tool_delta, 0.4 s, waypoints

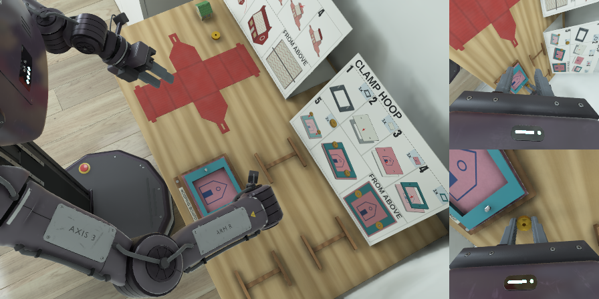R 84 1105 204, 0 100 0, 100 0 0, 27. L -133 886 511, 65 76 -8, 75 -65 -11, 39. Base. Camera 1134, 2 94 35, 100 -2 0

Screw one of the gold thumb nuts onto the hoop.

R532450470500500464473 L499500499500500500500
